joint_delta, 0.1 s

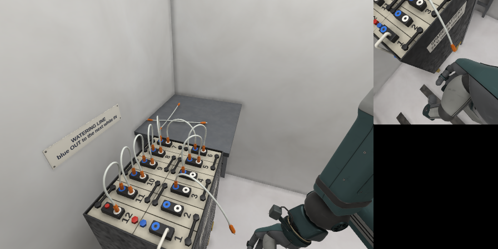R joints -94 37 140 -25 117, 7 423 931, -58 58 -58, 71 1 -70, 15, tips 17 26 106, 17 68 108, 7 44 74. Torso joints 744. Base. Camera -166 590 1479, 84 -3 -54, -4 -100 -1

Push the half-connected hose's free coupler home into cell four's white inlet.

R499500500499500501t500500500i500500499m500500500 B500500500
